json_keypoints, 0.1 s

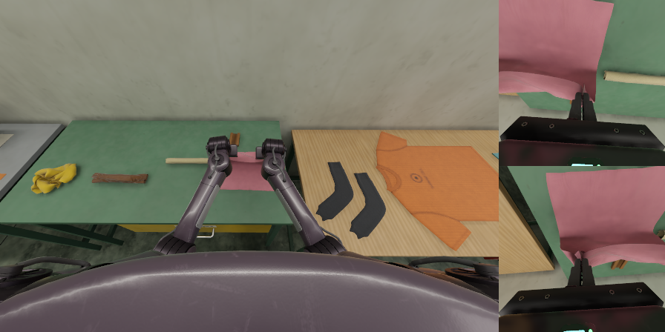R 597 -82 1020, 50 0 -87, 0 100 0, 2. L 611 105 1018, 50 0 -87, 0 100 0, 2. Base. Head 0 56. Camera 125 0 1643, 56 0 -83, 0 -100 0
{"right": {"points": [537.4, -82.2, 1123.5, 597.4, -92.9, 1019.5, 597.5, -71.1, 1019.6]}, "left": {"points": [550.8, 104.7, 1122.3, 610.9, 115.9, 1018.5, 610.9, 93.6, 1018.5]}, "base": [0.0, 0.0, 0.000], "head": [-0.002, 0.979]}

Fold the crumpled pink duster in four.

{"right": {"points": [521.1, -82.3, 1105.9, 574.8, -92.1, 998.6, 574.9, -72.1, 998.7]}, "left": {"points": [533.9, 104.2, 1104.4, 587.9, 116.0, 997.3, 587.9, 93.5, 997.2]}, "base": [0.1, 0.0, 0.000]}
